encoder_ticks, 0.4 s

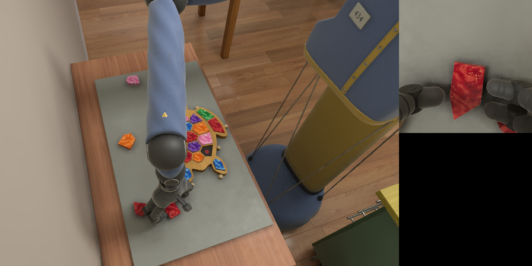R joints 84 10 -104 82 -73 -5 148, 783 96 882, 3 2 -100, 96 26 3, 48, tips 0 -36 159, 15 34 160, -15 34 160. Torso joints 821. Camera 886 384 1813, -28 -46 -84, -91 42 8
3006,2158,863,2985,1219,1989,3727,48,0,-36,159,15,34,160,-15,34,160,821

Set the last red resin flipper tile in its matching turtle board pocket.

3012,2158,857,2989,1224,1992,3729,43,0,-32,159,15,30,160,-15,30,160,819
